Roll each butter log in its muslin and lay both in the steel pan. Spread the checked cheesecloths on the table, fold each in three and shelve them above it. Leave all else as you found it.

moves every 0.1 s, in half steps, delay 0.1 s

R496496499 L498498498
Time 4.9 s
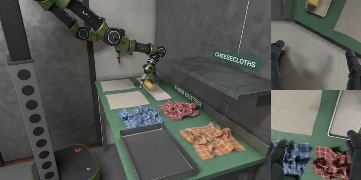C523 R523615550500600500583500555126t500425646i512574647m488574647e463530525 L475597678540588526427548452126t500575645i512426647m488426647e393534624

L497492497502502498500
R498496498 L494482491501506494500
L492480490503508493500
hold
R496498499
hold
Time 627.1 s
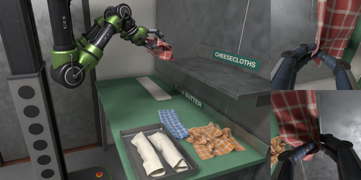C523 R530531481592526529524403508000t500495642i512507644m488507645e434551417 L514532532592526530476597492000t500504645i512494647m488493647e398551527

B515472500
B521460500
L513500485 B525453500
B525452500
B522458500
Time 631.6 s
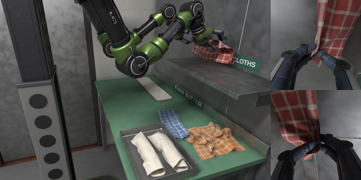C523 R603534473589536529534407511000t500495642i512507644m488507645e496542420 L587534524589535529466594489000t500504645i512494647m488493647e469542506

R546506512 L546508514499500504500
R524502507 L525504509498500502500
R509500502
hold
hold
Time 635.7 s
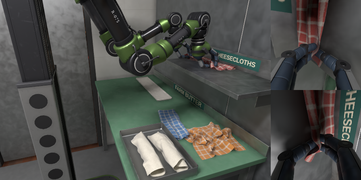C523 R594559470568569522566428521000t500495642i512507644m488507645e498541421 L577559521569569523434572479000t500504645i512494647m488493647e471541507

hold
hold
hold
R497498497
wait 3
R498498498
hold
R498496500500500498500t500509496i500493497m500492497 L500496500t500486492i500513494m500512494
R500492500502500498500t500498501i500502500m500501500 L502494502500500498500t500497497i500504497m500504497
R502492500501500496500t500490503i500508502m500507502 L502492502501500496500t500511500i500492499m500493499
R502492500501500496500t500488503i500509502m500509502 L502492502t500506501i500497500m500497500
R500492500501500496500t500487503i500511502m500511502 L502492500501500496500t500515501i500488500m500488500
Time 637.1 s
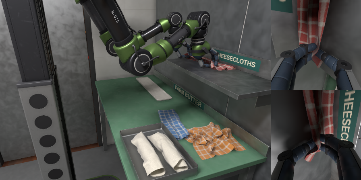C523 R594558470569569522565427521000t500492643i512509645m488508645e498541421 L578558521569569523435573479000t500506644i512493646m488492646e471541507

R500492502501500496500t500494501i500506501m500506501 L504492499501500496500t500506501i500495501m500494501
R500492502501500496500t500493500i500507500m500507500 L504492501501500496500t500511500i500490500m500490500
R502492502501500496500t500496500 L502492502501500496500t500506500i500493500
hold
L500496500502500498500
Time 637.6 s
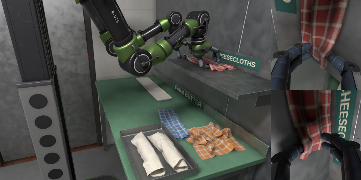C523 R595557471571566523563425521025t500478645i512520646m488520647e498541421 L579557522571566523437575479023t500521645i512481647m488481646e471541507

hold
hold
R498498498
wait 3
L496498499
hold
hold
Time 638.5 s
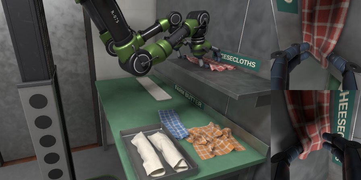C523 R595556471572566523563425520027t500477645i512522646m488522647e498541421 L579556522572566524438575480027t500523645i512478647m488478646e471541507

L496498499
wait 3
R498498484 L490498510
R500498471502500498500t500499500m500501500 L481498523t500501500m500499500
R497498460 L474498528
R495498460 L472498529502500498500
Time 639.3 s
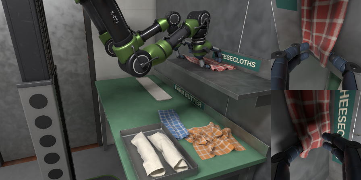C523 R595556468572565523562424520028t500477646i512522646m488522647e497541420 L577557524572566523437575480028t500523645i512478647m488478646e470541507

R493498461 L471498525
R492498463t500499500i500501500 L470498523i500499500m500499500
R488498466500500498500 L470498523
R485498469 L470498521500500498500
R479498472502500498500 L469498517
